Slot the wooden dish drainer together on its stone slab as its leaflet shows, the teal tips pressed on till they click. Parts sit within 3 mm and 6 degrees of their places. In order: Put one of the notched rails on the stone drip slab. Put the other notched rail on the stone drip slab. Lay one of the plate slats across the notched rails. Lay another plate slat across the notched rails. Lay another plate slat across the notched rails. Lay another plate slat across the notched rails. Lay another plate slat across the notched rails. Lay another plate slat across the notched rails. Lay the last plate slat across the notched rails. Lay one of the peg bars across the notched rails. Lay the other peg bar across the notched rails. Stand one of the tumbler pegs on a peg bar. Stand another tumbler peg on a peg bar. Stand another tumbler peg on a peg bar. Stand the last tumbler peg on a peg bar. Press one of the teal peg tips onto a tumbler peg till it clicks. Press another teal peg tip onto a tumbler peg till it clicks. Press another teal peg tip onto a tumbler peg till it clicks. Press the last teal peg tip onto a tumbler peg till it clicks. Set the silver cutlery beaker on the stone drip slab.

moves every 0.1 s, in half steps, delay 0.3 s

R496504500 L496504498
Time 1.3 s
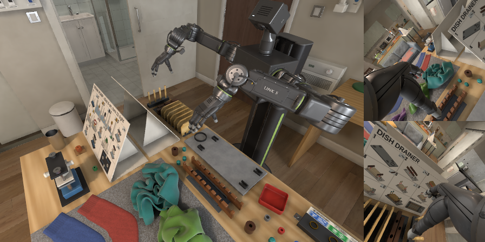C540 R472617490499600500407499464081t513490603i518589604m503590605r489590602l476588586e509588568 L518612379500600500593500537081t513510603i518411604m503410605r489410602l476412586e602590358

hold
Li501500500r500509501l500502501
Lm501500500r500536496l502520506
Li502500500m502500500r502554473l505545497
Lr502545457l506552474
Lr502522461l504535460
Lr501504479
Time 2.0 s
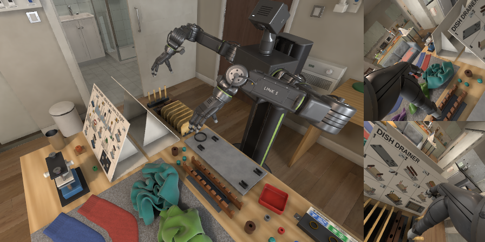C540 R472617490499600500407499464081t513490603i518589604m503590605r489590602l476588586e509588568 L518612379500600500593500537081t513510603i519411604m504410605r489445598l478433591e602590358

Ll500501487
Ll501500498
Lr500499497l500499498
Ri501500500r500491501l500498501 Lr500500498l501500498
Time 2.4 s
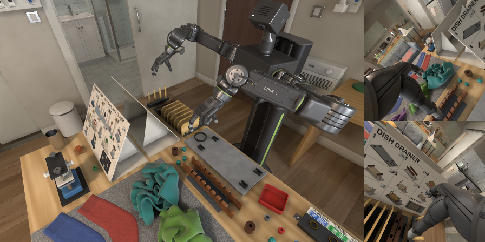C540 R472617490499600500407499464081t513490603i518589604m503590605r489590602l476588586e509588568 L518612379500600500593500537081t513511603i520411604m505410605r492467558l482468553e602590358

Rm501500500r500464495l502480506 Lr500500498
Ri502500500m502500500r502446473l505455497 Lr500500499l500500499
Rr502455456l506448474
Rl504465460
Rr501496480
Rl500499487
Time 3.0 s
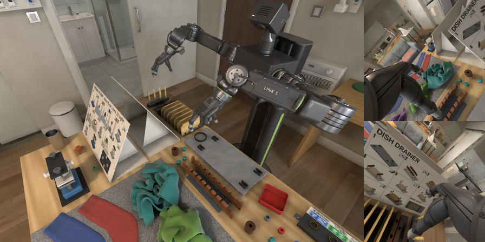C540 R472617490499600500407499464081t513490603i519589604m505590605r490544589l479556590e509588568 L518612379500600500593500537081t513511603i520411604m505410605r492466556l482468551e602590358

Rr500500498l501500498
R496498498r500501496l500501498 L496498500
R496490498r500501497l500501497e514482520 L496490500e528488498
R496476498e514468520 L496476500e528474496
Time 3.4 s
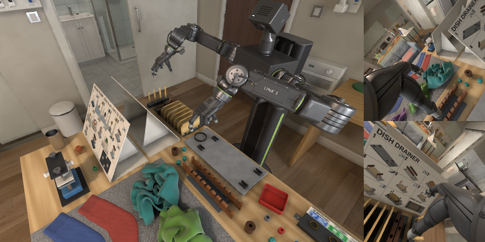C540 R472617490499600500407499464081t513489603i520589604m505590605r492533559l482532553e509588568 L518612379500600500593500537081t513511603i520411604m505410605r492466556l482468550e602590358

R496462498r500500499e514452520 L496460500e528458496
R496448498e514442520 L496448498e526448496
R496436498e516434518 L496436498e526440498
R496436498e516434518 L496434498e526440498
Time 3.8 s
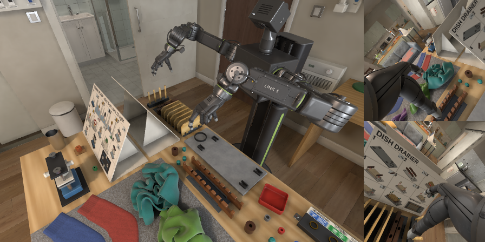C540 R472613490499600500407499464081t513489603i520589604m505590605r492534556l482533550e509585568 L518609379500600500593500537081t513511603i520411604m505410605r492466556l482468550e602587358

R496440498e516438520 L496440500e526442498
R496446498e514440520 L496444500e526446498
R496446498e516440520 L494446500e528446496
R496450498e516442522 L494450500e528448496
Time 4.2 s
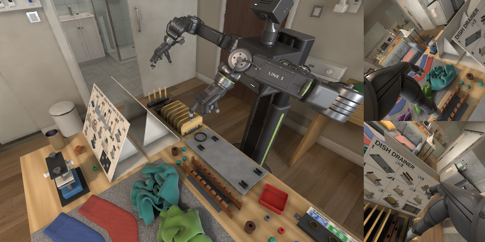C540 R472602490499600500407499464081t513489603i520589604m505590605r492534555l482533550e509575568 L518598379500600500593500537081t513511603i520411604m505410605r492466556l482468550e601577358

R496450498e516442522 L496450500e528448496
R496450498e516442522 L496450498e530448496
R496448498e516442522 L496448498e530448496
R496450498e516442522 L496450498e530448496
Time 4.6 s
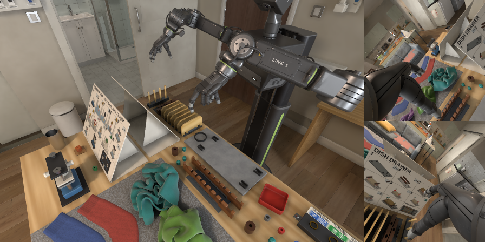C540 R472593490499600500407499464081t513489603i520589604m505590605r492534555l482533550e509566568 L518589379500600500593500537081t513511603i520411604m505410605r492466556l482468550e601568358

R496448498e516442522 L494448500e528448496
R496450498e516442522 L494450500e530448496
R496450498e516442522 L494450500e530448496
R496452498e516442522 L496450498e530448496
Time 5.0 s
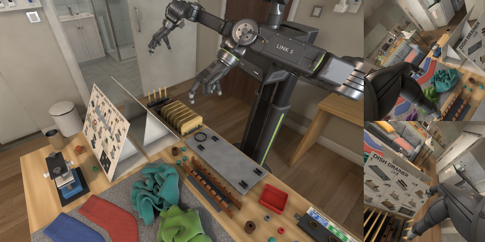C540 R473584490499600500407499464081t513489603i520589604m505590605r492534555l482533550e509557568 L518580379500600500593500537081t513511603i520411604m505410605r492466556l482468550e601559358

R494456498e516444524 L496456498e532450496
R494466498e516450524 L496466498e534456494
hold
R496492500
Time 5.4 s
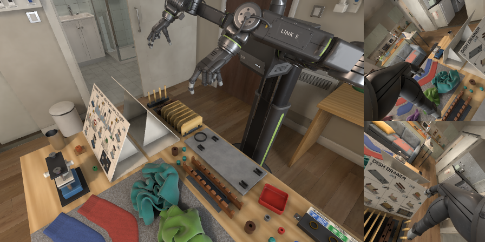C540 R473576490499600500407499464081t513489603i520589604m505590605r492534555l482533550e509548568 L518572379500600500593500537081t513511603i520411604m505410605r492466556l482468550e601550358

hold
L494498500
hold
hold
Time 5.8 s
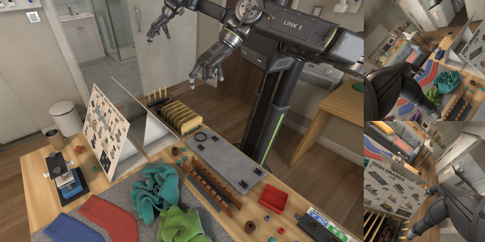C540 R472574490499600500407499464081t513489603i520589604m505590605r492534555l482533550e509545568 L518570379500600500593500537081t513511603i520411604m505410605r492466556l482468550e601547358

L496500498
B500502503
B499512514
B497526532
B495539548
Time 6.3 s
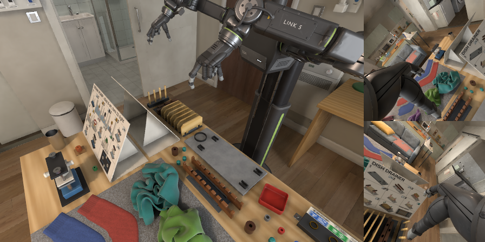C540 R473573490499600500407499464081t513489603i520589604m505590605r492534555l482533550e509545567 L518569379500600500593500537081t513511603i520411604m505410605r492466556l482468550e602547358

B494547559
B493550562
R498500496 B493547558
B495538547
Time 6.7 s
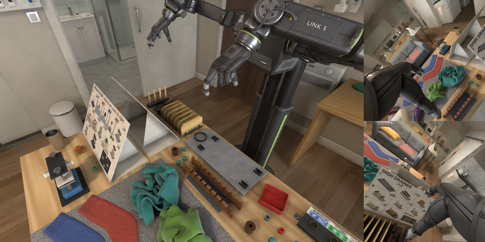C540 R478574466500600500411500454081t513489603i520589604m505590605r492534555l482533550e507545541 L535569360500600499589500546081t513511603i520411604m505410605r492466556l482468550e626547345

B497525531
B499510513
hold
hold
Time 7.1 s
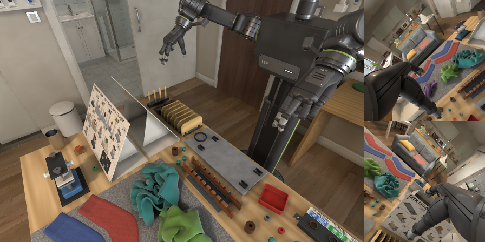C540 R495573427499600501419499441081t513489603i520589604m505590605r492534555l482533550e509545513 L568570332499600500580500560081t513511603i520411604m505410605r492466556l482468550e654547335

hold
hold
hold
hold
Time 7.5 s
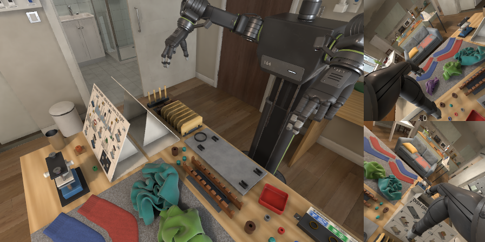C540 R493574428500600500420500440081t513489603i520589604m505590605r492534555l482533550e509545511 L567569333500600499580500561081t513511603i520411604m505410605r492466556l482468550e654547335

hold
hold
hold
hold
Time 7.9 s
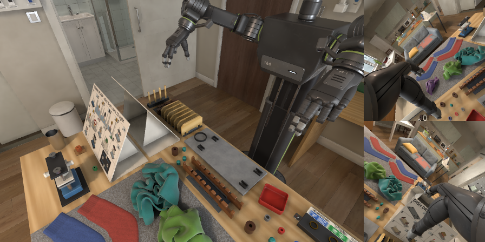C540 R495573426499600500420499440081t513489603i520589604m505590605r492534555l482533550e509545511 L569569331500600500579500561081t513511603i520411604m505410605r492466556l482468550e655547335

hold
R504522484t500503501i500494501m500497500e508492520 L492524500500500500500t500497501i500506501m500503500
R508544472t500509501i500488501m500491500e508484510 L484548504t500491501i500512501m500509500
R514568458t500512501i500486501m500488500e506476496 L476574508t500489501i500514501m500512500e524512502
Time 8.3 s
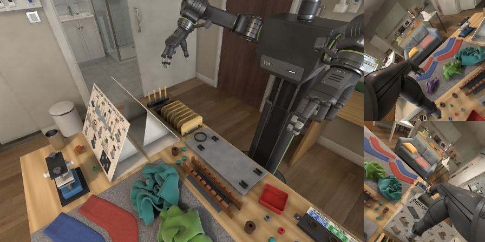C540 R494573427499600500420499440081t513489603i520589604m505590605r492534555l482533550e509545511 L568569332500600500580500561081t513511603i520411604m505410605r492466556l482468550e654547335

R518582446t500511500i500488500m500488500e506470484 L470588508t500489500i500512500m500512500
R522590440t500511500i500489500m500488500e502474472 L468598510t500489500i500511500m500512500
R524594438t500512500i500489500m500488500e498486462 L466604512t500488500i500511500m500512500
R524596438t500514500i500489500m500488500e492504458 L466608514t500486500i500511500m500512500
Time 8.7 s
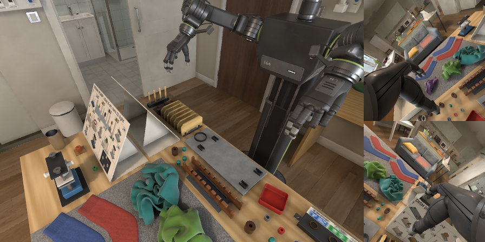C540 R497581422499600500420500440066t513499605i520576606m505580605r492534555l482533550e508543507 L566577333500600499579500561067t513501605i520424606m505420605r492466556l482468550e653549334

R524600436t500512500i500488500m500488500e490514450 L464608514t500488500i500512500m500512500
R524600436t500510500i500494500m500489500e492518444 L464610514t500489500i500506500m500511500
R526600436500498500500t500505500i500495500m500495500 L464610514t500492500i500505500m500505500
R526600436t500503500m500496500 L466610514t500497500m500504500
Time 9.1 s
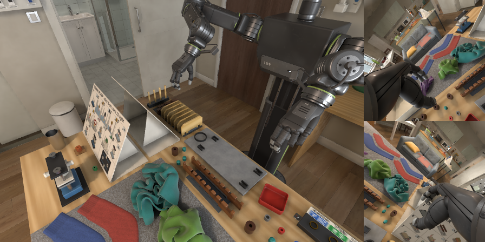C540 R501596412499600501420500440038t513513605i520563606m505566605r492534555l482533550e507544496 L561594335500600499579500561039t513487605i520437606m505435605r492466556l482468550e649553333

R526600434t500500499m500499500 L466608514i500503499
R526600434t500507499i500496499m500495499r500500499l500500499 L466610514t501492498i500505499m500506499r500500498l500499499
R526600436t500502500i500500499m500499500r499500500l501500500 L466610512t500499500i501500500m500501500r500500499l500499500e478532500
R524602436498498498500t500504499i500498499m500498499r500500499 L468612512i500499500r499500500
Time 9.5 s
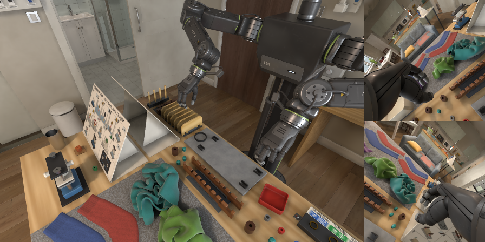C540 R506612402499600501420500439024t513520605i520556606m505557605r492534555l482533550e506551482 L556612338500600499579500561023t513479605i520444606m505443605r492466556l482468550e642559332

R522604440t500499500i500502500m500501500r500500501l500500501 L470612510500498500500r500500501
R520606444m500501500 L472612510l500501500
R518610450 L476614508
R514614458t500499501e518558458 L480614506e486546506
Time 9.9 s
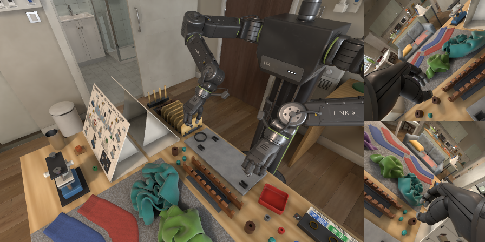C540 R511629392500600501421500439018t513524604i520555605m505555605r491534555l482533550e507561470 L551630340500600500579500561020t513477604i520445605m505445605r491466555l482467550e633566332

R510618468e520560466 L484616504e492548506
R506620478e520560474 L488616502e492548508
R502622484e520564480 L492616500
R500618490e520564486 L492610500
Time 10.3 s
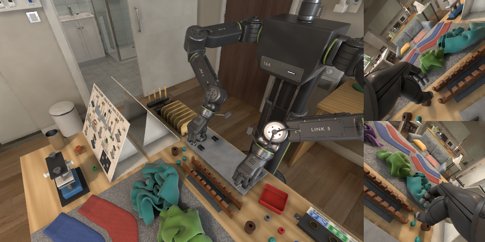C540 R514646384500600500421501439021t513522604i520556605m505556605r492534556l482533550e511573460 L548648341500600500579500562021t513478605i520444605m505444605r492466555l482468550e627575334

R498612494 L494604498
R496596498 L496588498
R496576498e512554512 L498570498
R494550498 L498546498
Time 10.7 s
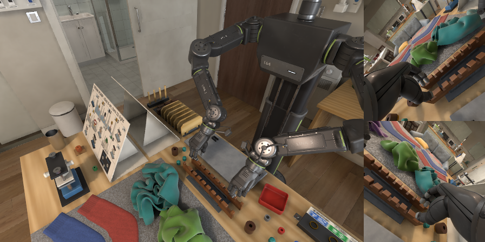C540 R516665382500600500421500439021t513522605i520556605m505556605r492534556l482533550e516586456 L547666342500600500579500562021t513478605i520444605m505444605r492466555l482468550e622585337

hold
hold
hold
hold
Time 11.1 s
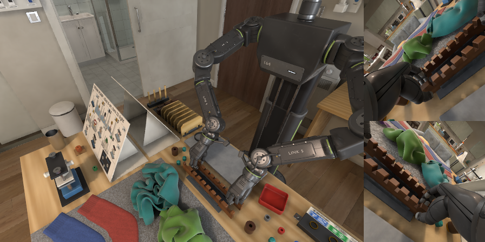C540 R516676382500600500421500439021t513522605i520556605m505556605r492534556l482533550e519594456 L547676342500600500579500562021t513478605i520444605m505444605r492466555l482468550e620590339

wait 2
R496508496 L494506496
R494510496 L492510496
hold
R494510496
hold
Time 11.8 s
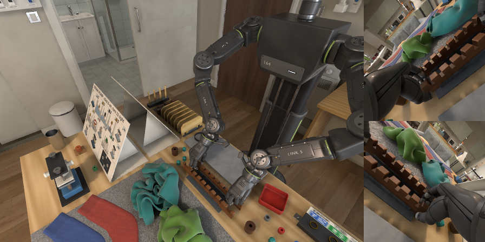C540 R515677382500600500421500439021t513522605i520556605m505556605r492534556l482533550e519594456 L547677342500600499579501562021t513478605i520444605m505444605r492466555l482468550e620591340

hold
hold
R496506498t500506500i500497501m500496501 L498504500t500494500i500504500m500505500
R498506500
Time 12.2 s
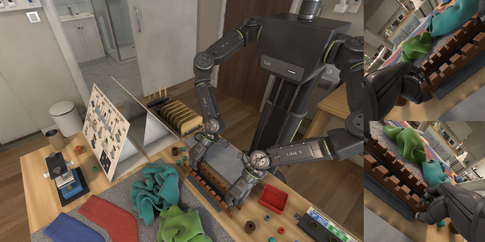C540 R515677382500600500421500439021t513522605i520556605m505556605r492534556l482533550e519594456 L546677342500600499579501562021t513478605i520444605m505444605r492466555l482468550e620591340

Rt500506500i500496500m500495500 L498504500m500505500
Rt500506500i500493500m500494500 Lt500495500i500504501m500505500
Rt500502500m500494500 Lt500495500m500505500
Rt500500499i500494500m500496500 Lt500499500i500505500m500501500
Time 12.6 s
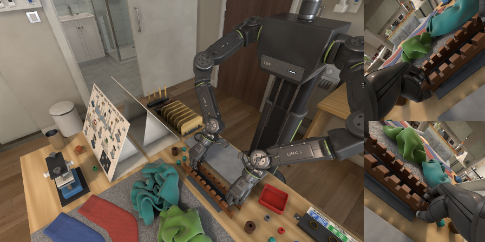C540 R515677382500600500421500439013t513527605i520553606m505552606r492534556l482533550e519594456 L547677342500600499579501562012t513473605i520448605m505449605r492466555l482468550e620591340

Rt500507498i500497499m500497498r500500499 Lt500500499i500507499m500500499
R496504498t501516495i499495498m500495497r500500498l501500498 L496504498t501490497i499505498m500505497r500500499
R498488498t502524491i498492496m499492495r500500497 L498488498t502481493i498507497m499509496r500500498l501499498
R498468500t502524490i498490496m499490495 L498468500t502474490i498509496m499511495
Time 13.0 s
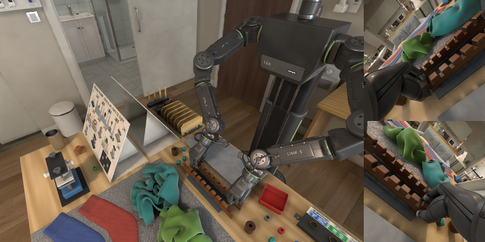C540 R515677382500600500421500439009t513527605i520548606m505548606r492534556l482533550e519594456 L547677342500600499579501562010t513473605i520451606m505450606r492466555l482468550e620591340

R506452510502500498500m499489495r500500498l501500498 L508452512502500498500t502476491i498510496r500500497
R518448526504500496500t502522491r500500498 L520450526504500494500t502478491i498511496l501500498e542456474
R538464548508500490500i498489495r500500498l501500498e462456546 L538462548508502488500m500511495r500500498e544458476
R551482568512500484500m500489494r500500498l500500498e466464552 L553482570512502484500r500500498l500500498e542468480
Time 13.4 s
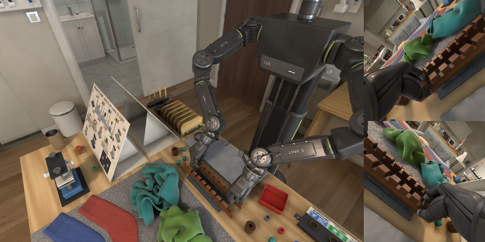C540 R516673383500600500421500439007t513530604i520549606m505549606r492534553l483533548e517591458 L547672343500600500579500562007t513470605i520451606m505451605r492466553l482467548e622588338

R563498584514500480500e470474554 L563496584514500480500
R569504591516500478500i497489496r500500498l500500498e474482556 L569502591514500478500r500500498l500500498
R571506593516500478500e478490556 L571506593514500478500
R571506593516500480500e480490554 L571506593514500478500r500500498l500500498
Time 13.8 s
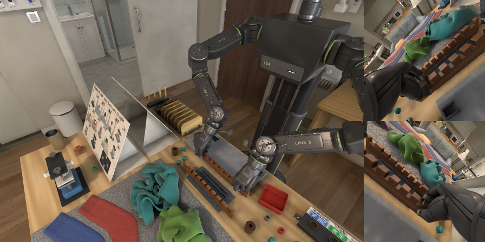C540 R524667393506600505421508439006t513530605i521549605m506549605r492533551l482533546e512586464 L555667353506600505579492561007t513470605i520451606m506451605r492466551l482467546e625584336

R569508589514500480500t503522491m498489495r500501498l500501499 L569506591514500480500
R565510582514500482500 L565508582514500480500
R550516564512500484500 L550514564512500484500r500499499l500499499
R534522542 L534520542
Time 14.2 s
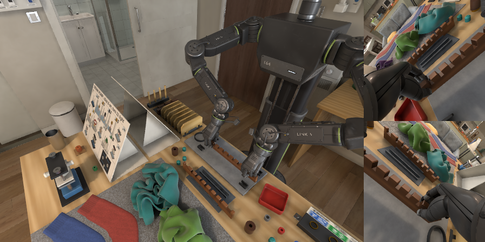C540 R537667409517598512423521440007t513530605i519549605m506549605r492533549l482533544e509586472 L568667369517598512577479560007t513470605i520451606m506451605r492467549l482467544e627584335

R516520522 L516520522
L506514508502502496500
R500508502502500498500 Lm498512494r499499499l500499499
hold
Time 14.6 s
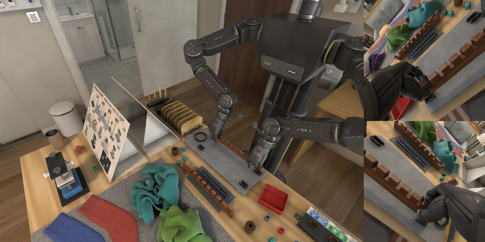C540 R544670418524596517424529441007t513530605i519549605m505549606r492534548l482534544e508588476 L575669378523596517575471559007t513470605i520451606m506451605r492466548l482466543e628586336

hold
hold
R498510498498500502500 L498510498498500502500
R498514498496500504500 L498514498496500504500
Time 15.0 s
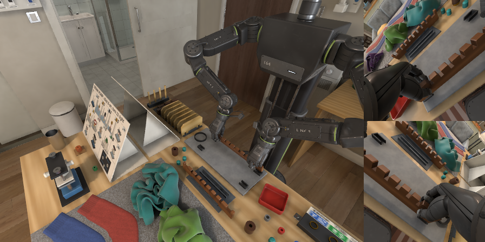C540 R544670418524595517425530442007t513530605i519549606m505549606r492534548l482534544e508588476 L575669378524595517575470558007t513470605i520451606m504451605r491465547l482465542e628587336

R498516500 L498516498496500504500
R498516500 L498514498
R496512500500500502500 L496510500
R494508502
R494506504 L494506502
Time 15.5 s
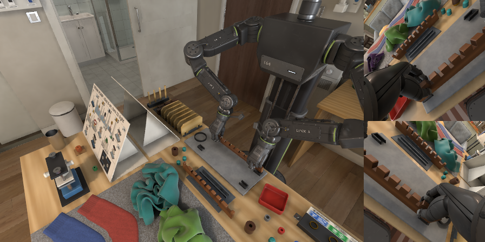C540 R545672418523596515424527441007t513530605i519549606m505549606r492534548l482534544e509589477 L575671378522596516576473559007t513470605i520451606m504451605r491465547l482465542e628588336

R492504506e496492508 L492506504
R494506504502500500500 L494508502
L496510500502500500500
R494506498504500502500 L496510500
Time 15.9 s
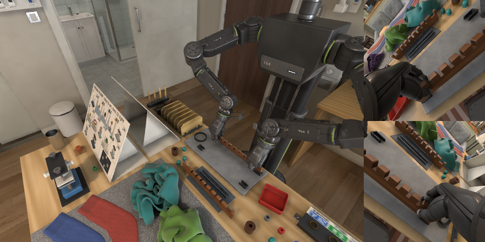C540 R544672419522596515424527441007t513530605i519549606m505549606r492534548l482534544e509589477 L575671379522596515576473559007t512470605i520451606m504451605r491465547l482465542e627589337

R492506498t501521491r500501499l500501499 L494508498
R490504496 L492506496
L492506496500500500500e510494496
R492508498496500504500 L494508498496500506500
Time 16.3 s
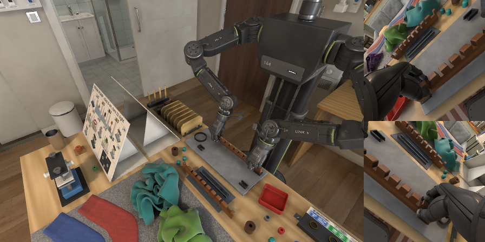C540 R544672419521596516424527441007t513530605i520549606m505549606r492534548l482534544e509589476 L575672379522596516576473559007t512470605i520451606m504451605r491465547l482465542e627589337

R496510502492500510500 L498510500490500512500
R500512504486500520500 L504512504484500520500
R504514506480502526500 L506514506480500524500
R506516508478502530500e512536502 L508514508478500528500
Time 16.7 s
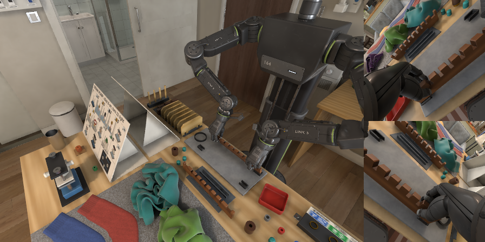C540 R544673419519597515423524441007t513530605i519549606m505549606r492535547l482535543e509589476 L574672378519597514577476559007t512471605i519452606m504452605r491465547l482465542e627589337

R508518508478500528500e514530490 L508516508480500528500
R506520504484500522500e510510472 L506518506484500522500
R502518502490500514500e508496462 L502516504490500514500
R500514502e506492468 L500512502
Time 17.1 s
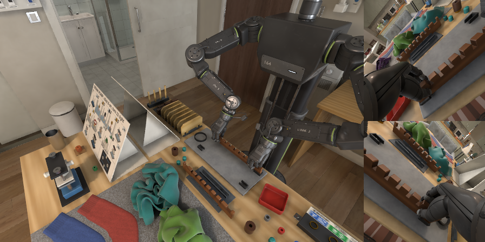C540 R545674419504600503421505439006t513530605i519549605m505549606r492535547l482535543e510594476 L576674379505600503579495561007t512471605i519452606m504452605r491465547l482465542e630594338

Re504496482
hold
R496508500500500500500
hold
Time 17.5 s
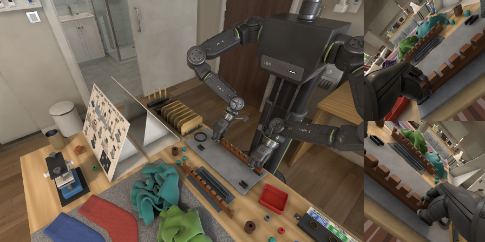C540 R545675420498600498421497439006t513530604i519549605m505549606r492535547l482535543e511592471 L576675380498600498579503561007t512471605i519452606m504452605r491465547l482465542e631596339

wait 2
R496506500t501511496i499495498m500494497 L498506498t501489496i499505498m501506497
R496504500t500499500i500499500m500499500e500498496 L498504498t499500500i500501500m500501500
Ri500501500m500501500e500496492 L498502498t500501500i500499500m500499500
R496500498t500499500i500502500m500502500 L498498500t500501500i500498500m499498500
R498484498t500499500i500502500m500502500e498468474 L498482500t500501500i500498500m499498500e510490494
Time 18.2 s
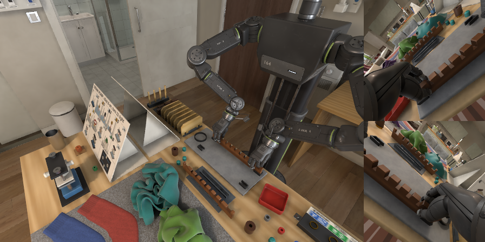C540 R545675420498600498421497439007t513529605i519549605m505549606r492535547l482535543e511592470 L576675379498600498579503561007t512471605i519451606m504452605r491465547l482465542e632596339

R498464498t500498500i500503500m500503500e496444462 L498464498t500502500i500497500m499497500e512480490
R494444494t500494500i500505500m500506500r500499503l500500502e494426462 L496444494t500505500i500494500m500494500r500500502l500501503e516468486
R486436486t500496500l500499503e492426474 L492436488m501495500r500501503l500501502e522464484
R466450464m500503500r500499506l500498505e494436484 L478450468t501503500m502497500r500501507l501502505e524462484
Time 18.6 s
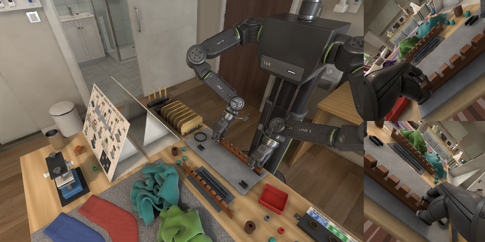C540 R545673420498600498421497439012t513527605i519551606m505551606r492535547l482535543e511587467 L576673380498600498579502561012t512474605i520449606m503449605r491465547l482465542e632595338

R444472438502500498500e498450486 L462474446r500501505l500501502e520464486
R425492415l500500503e502464484 L441496420500500498500l501502503e514466488
R413500401502500498500r500500502l500500501 L423504401r500500502l501501502e504466490
R407502393l501500501e504498490 L409506391502500498500r500500502l501501502
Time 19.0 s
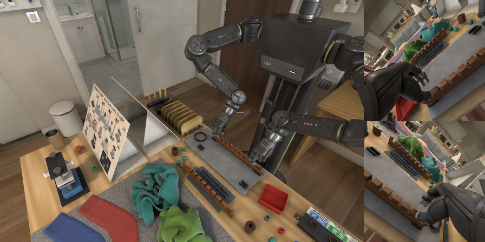C540 R542663417498600498421497439021t513523605i519556606m505556606r492534552l482533547e509575464 L575663377498600498579503561021t512478605i520444606m505444605r491466552l482466546e634588335

R405504391r500500502l501500502e504518496 L403506391
R403506393502500498500l500500501e506526494 L397506393500500498500l500500501
R403508395l500500501e512518480 L395506395500500498500
R403510395 L393506397
